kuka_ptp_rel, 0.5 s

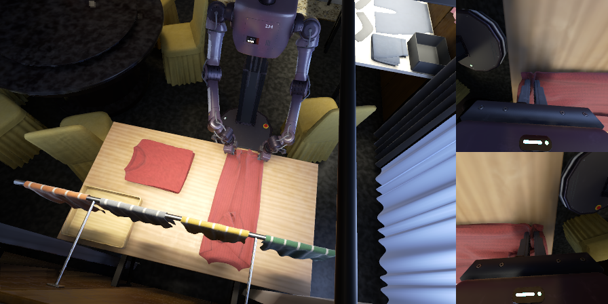R joints 32 1 -25 43 -50 -55 -21, 527 -31 819, 1 24 -97, -100 1 0, 8. L joints 27 8 -11 49 -57 -58 -30, 525 136 819, 0 -25 -97, 100 0 0, 8. Torso joints 900. Base. Camera 1260 28 2265, -45 -5 -89, -20 98 4

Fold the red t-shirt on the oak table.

R: GRIP(6.7)
L: GRIP(6.9)
